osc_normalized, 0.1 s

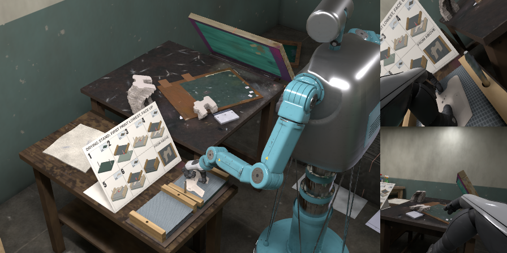R 241 -339 199, 43 61 -67, 89 -17 41, 96, tips 15 -12 123, 21 106 124, 4 106 125. L 429 314 24, 0 1 -100, -99 -17 0, 21, tips 17 -21 106, 18 -71 107, 6 -45 65. Base. Camera -489 1588 1500, 47 -64 -60, -80 -60 1

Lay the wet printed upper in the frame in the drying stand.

[0.000, 0.000, 0.000, 0.000, 0.000, 0.000, -1.00, 0.000, 0.000, 0.000, 0.000, 0.000, 0.000, 0.000, 0.000, 0.000, 0.000, 0.000, 0.000, 0.000, 0.000, 0.000, 0.39, -0.004, 0.007, 0.000, -0.003, -0.008, -0.001, 0.000, 0.000, 0.016, 0.000, 0.000, 0.000]
